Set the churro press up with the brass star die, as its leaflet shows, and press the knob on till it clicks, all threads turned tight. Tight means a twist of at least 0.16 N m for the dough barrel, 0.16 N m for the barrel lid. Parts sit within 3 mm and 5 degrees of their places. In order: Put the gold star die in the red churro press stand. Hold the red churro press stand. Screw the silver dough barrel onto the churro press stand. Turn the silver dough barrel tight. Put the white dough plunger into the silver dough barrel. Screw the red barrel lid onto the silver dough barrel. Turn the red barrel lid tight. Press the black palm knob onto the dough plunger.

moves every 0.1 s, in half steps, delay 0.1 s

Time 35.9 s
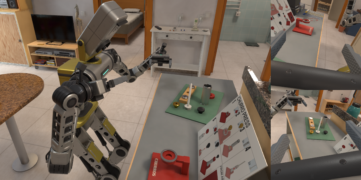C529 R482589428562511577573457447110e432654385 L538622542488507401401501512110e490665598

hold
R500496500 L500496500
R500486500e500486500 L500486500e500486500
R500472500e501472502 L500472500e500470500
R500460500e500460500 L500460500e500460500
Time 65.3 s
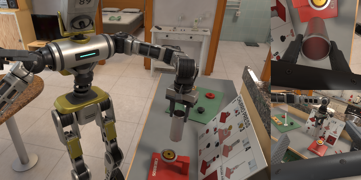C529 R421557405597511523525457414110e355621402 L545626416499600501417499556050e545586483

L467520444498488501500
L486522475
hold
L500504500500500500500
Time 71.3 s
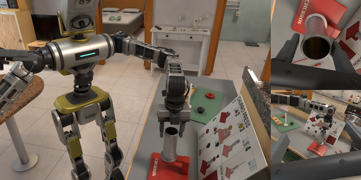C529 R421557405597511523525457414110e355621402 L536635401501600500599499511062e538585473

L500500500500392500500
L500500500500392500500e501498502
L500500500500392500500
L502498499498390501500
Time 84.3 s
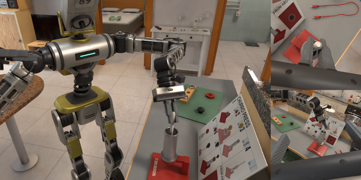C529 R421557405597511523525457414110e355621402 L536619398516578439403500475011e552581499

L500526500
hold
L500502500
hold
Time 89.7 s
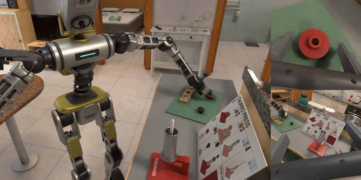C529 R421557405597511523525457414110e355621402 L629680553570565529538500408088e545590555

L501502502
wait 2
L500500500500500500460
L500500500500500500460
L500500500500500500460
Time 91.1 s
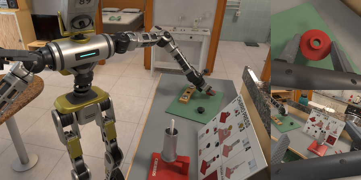C529 R421557405597511523525457414110e355621402 L625669546572565523531500405057e542584562

L447446403500532500500
Re500500500 L447448398500534500500e478490526
L445452397500536500500
L444454395500536500500
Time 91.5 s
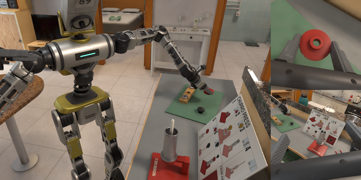C529 R421557405597511523525457414110e355621402 L614656526576565506508500400057e536579569

L442456396500538500500
L441456394498540501500
L440458397500540500500
L440458395500540500500
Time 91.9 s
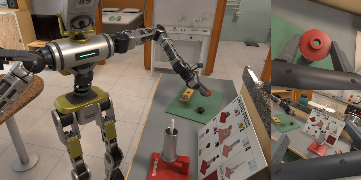C529 R421557405597511523525457414110e355621402 L602647505575565487483500401057e535578571

L440460395500542500500
L440460395500542500500
L438460396498542501500
L438460396498542501500
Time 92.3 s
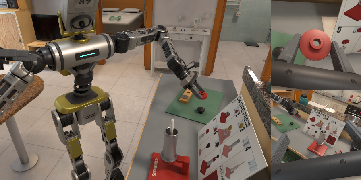C529 R421557405597511523525457414110e355621402 L587637479566565462450501414057e538579568

L438460396500542500500
L436462396500540500500
L434462397500540500500e536506445
L435462399500540500500e537498436
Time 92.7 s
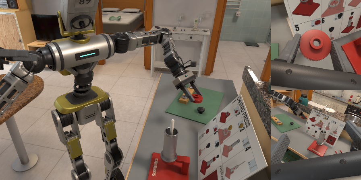C529 R421557405597511523525457414110e355621402 L573628456551565443425500434057e544582559

L437462398500538500500e534500429
L437462398498536501500e531500421
L435464399498534501500
L435464399500534500500
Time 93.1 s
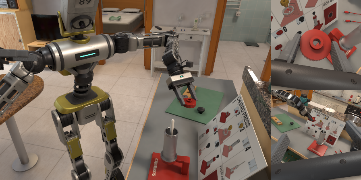C529 R421557405597511523525457414110e355621402 L558620434532565431409500458057e551582543

L435466399500532500500
L435468401500528500500
L440476407498524501500
L446484418498520501500
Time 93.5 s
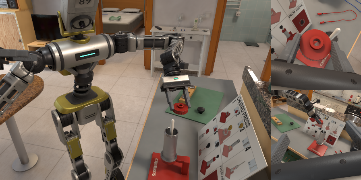C529 R421557405597511523525457414110e355621402 L543612411515566426402500481057e555580521

L466498447498514501500
L484510476
L496510495500502500500
L499504498
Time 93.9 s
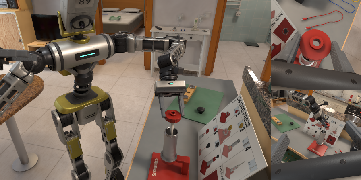C529 R421557405597511523525457414110e355621402 L535612399506565424400500492057e554580509

hold
hold
L504512505
L505522507499498498500
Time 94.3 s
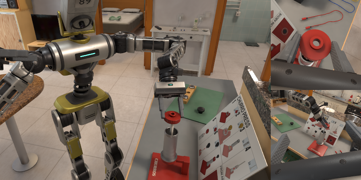C529 R421557405597511523525457414110e355621402 L535612399506565425400500492057e554580509

L504528505
L503532501
L500546500
L500554500
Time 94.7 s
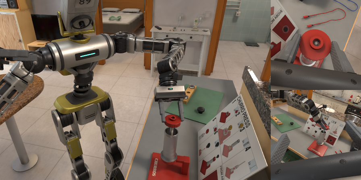C529 R421557405597511523525457414110e355621402 L536618400507565424400501491057e554583510

L500546500
L500530500
L500518500
L500512500
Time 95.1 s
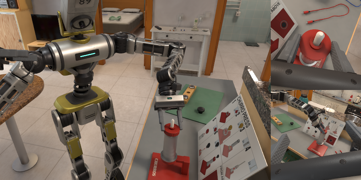C529 R421557405597511523525457414110e355621402 L536628399507565424400501491057e554588510

L500506500
hold
hold
L501504502500500500531
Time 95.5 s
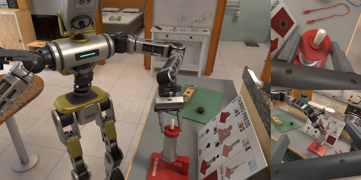C529 R421557405597511523525456414110e355621402 L536629399507565424400500491057e554588510

hold
L500502500
hold
L498496501
L499478509
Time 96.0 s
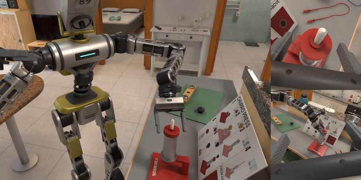C529 R421557405597511523525457414110e355621402 L536629399507565424400500491088e554589510

L498460518501498502500
L498454522501488514500
L498458518503474529500
L498474507506458547500e501488497
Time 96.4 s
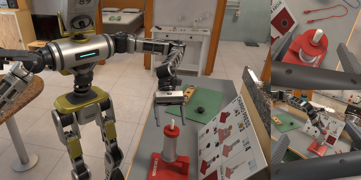C529 R421557405597511523525457414110e355621402 L535624402507565425401498489088e555585513

L500492500508444564500e499498486
L500500496507436568500e497502475
L500504496508432565500
L501502497508430564500
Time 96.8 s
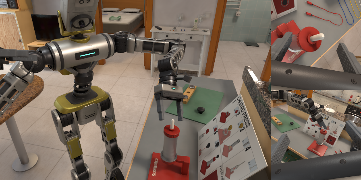C529 R421557405597511523525456414110e355621402 L535619403505572431424458450088e554584510

L499500498508428564500
L499502498509428561500
L499502498510426558500
L501502497509424557500
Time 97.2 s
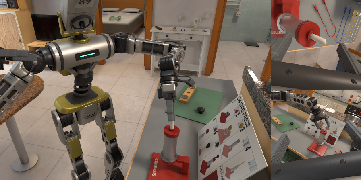C529 R421557405597511523525457414110e355621402 L535619403505579439487440421088e553586505

L501502497509424555500
L499502498510422552500e494496474
L499502498511420549500
L499500498510418548500
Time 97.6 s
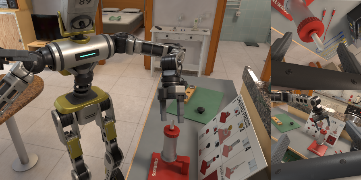C529 R421557405597511523525457414110e355621402 L535620403503585448556455430088e552587500

L499500498510416548500
L500502500510416543500
L500502500512416541500
L501500497513414538500
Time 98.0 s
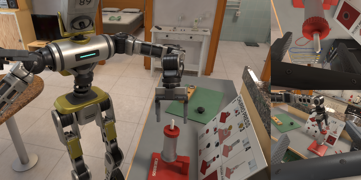C529 R421557405597511523525457414110e355621401 L535620402502590456594483471088e550587494

L501500497512412536500e489492472
L499500498511412534500
L500500500512412532500
L500502500513410527500
